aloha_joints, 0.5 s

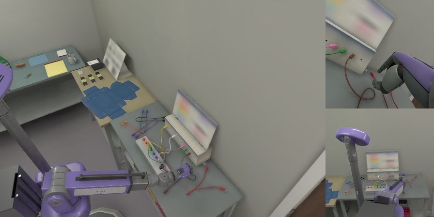R joints 6 71 71 -91 17 93, 764 7 92, 53 20 -82, 83 7 55, 8, tips 16 28 122, 15 66 123, 6 36 86, -9 31 79, -18 32 70. Torso joints 697. Base. Camera 400 -661 1392, 21 68 -70, 95 -32 -3
[0.108, 1.233, 0.071, -1.595, 0.304, 1.628, 0.09, 0.016, 0.028, 0.122, 0.015, 0.066, 0.123, 0.006, 0.036, 0.086, -0.009, 0.031, 0.079, -0.018, 0.032, 0.070, 0.697, 0.000, 0.000, 0.000]

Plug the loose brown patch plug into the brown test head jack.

[0.255, 1.321, 0.102, -2.059, 0.963, 1.432, 0.09, 0.015, 0.028, 0.123, 0.015, 0.067, 0.123, 0.006, 0.036, 0.086, -0.009, 0.031, 0.078, -0.018, 0.032, 0.071, 0.697, 0.000, 0.000, 0.000]
